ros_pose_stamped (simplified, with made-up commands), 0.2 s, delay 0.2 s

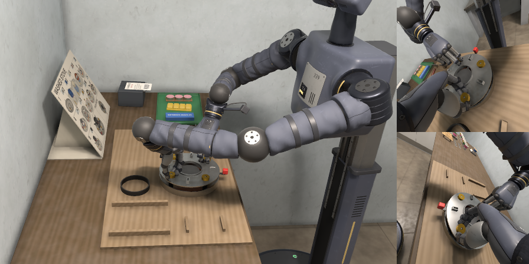R 413 -79 926, 0 0 -100, 63 77 0, 18, tips 15 31 124, 24 63 125, 6 65 125, -9 40 63, -21 40 57. L 552 -6 927, 0 0 -100, 80 60 0, 19, tips 15 -28 124, 24 -62 125, 6 -62 125, -10 -40 58, -21 -40 53. Base. Camera 798 1145 1732, -24 -84 -48, -97 24 5
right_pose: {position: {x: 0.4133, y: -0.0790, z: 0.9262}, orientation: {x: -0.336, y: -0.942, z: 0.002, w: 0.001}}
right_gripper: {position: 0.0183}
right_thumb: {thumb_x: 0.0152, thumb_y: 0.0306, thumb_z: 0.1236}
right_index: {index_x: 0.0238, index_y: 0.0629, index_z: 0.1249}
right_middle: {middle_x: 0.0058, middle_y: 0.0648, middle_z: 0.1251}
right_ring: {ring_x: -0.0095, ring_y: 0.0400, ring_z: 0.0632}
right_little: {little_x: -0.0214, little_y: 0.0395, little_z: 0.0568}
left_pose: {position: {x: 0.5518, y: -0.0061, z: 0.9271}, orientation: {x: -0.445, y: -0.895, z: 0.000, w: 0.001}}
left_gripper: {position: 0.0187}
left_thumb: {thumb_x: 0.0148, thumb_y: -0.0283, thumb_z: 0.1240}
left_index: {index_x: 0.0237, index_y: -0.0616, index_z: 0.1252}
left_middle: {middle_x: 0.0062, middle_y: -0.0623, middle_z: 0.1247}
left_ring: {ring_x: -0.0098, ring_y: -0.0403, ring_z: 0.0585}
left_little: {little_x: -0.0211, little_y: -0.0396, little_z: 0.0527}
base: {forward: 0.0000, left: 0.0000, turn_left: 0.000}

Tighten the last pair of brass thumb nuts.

right_pose: {position: {x: 0.4143, y: -0.0784, z: 0.9269}, orientation: {x: -0.652, y: -0.758, z: -0.002, w: 0.000}}
right_gripper: {position: 0.0024}
right_thumb: {thumb_x: 0.0167, thumb_y: 0.0425, thumb_z: 0.1196}
right_index: {index_x: 0.0228, index_y: 0.0567, index_z: 0.1227}
right_middle: {middle_x: 0.0059, middle_y: 0.0577, middle_z: 0.1219}
right_ring: {ring_x: -0.0095, ring_y: 0.0400, ring_z: 0.0588}
right_little: {little_x: -0.0209, little_y: 0.0395, little_z: 0.0543}
left_pose: {position: {x: 0.5521, y: -0.0060, z: 0.9271}, orientation: {x: -0.446, y: -0.895, z: 0.001, w: 0.001}}
left_gripper: {position: 0.0042}
left_thumb: {thumb_x: 0.0158, thumb_y: -0.0353, thumb_z: 0.1223}
left_index: {index_x: 0.0226, index_y: -0.0586, index_z: 0.1242}
left_middle: {middle_x: 0.0063, middle_y: -0.0595, middle_z: 0.1239}
left_ring: {ring_x: -0.0099, ring_y: -0.0412, ring_z: 0.0571}
left_little: {little_x: -0.0210, little_y: -0.0405, little_z: 0.0513}
base: {forward: 0.0001, left: 0.0000, turn_left: 0.000}
